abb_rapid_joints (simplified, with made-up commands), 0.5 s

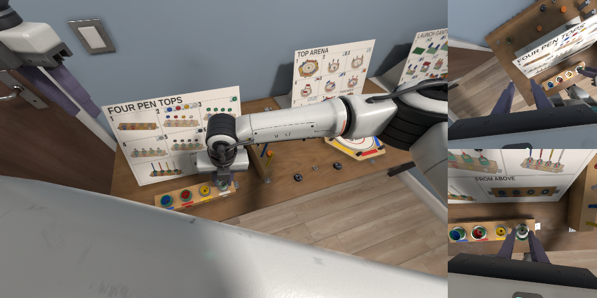R joints 87 1 -105 100 -96 76 -97, 327 61 71, 0 0 -100, 29 -96 0, 33. L joints 121 84 -96 114 -76 111 -140, 341 411 309, 0 0 -100, 11 -99 0, 44. Torso joints 383. Base. Head 13 56. Camera 139 15 560, 54 12 -83, 22 -98 0
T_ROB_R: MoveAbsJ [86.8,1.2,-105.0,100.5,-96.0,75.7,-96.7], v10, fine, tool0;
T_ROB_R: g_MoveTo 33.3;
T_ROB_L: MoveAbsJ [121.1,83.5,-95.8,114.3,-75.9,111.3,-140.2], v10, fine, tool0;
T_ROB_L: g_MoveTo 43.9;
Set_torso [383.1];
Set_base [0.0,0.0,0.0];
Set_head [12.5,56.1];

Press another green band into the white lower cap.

T_ROB_R: MoveAbsJ [85.0,0.8,-106.8,99.5,-98.0,74.3,-96.6], v40, fine, tool0;
T_ROB_R: g_MoveTo 0.0;
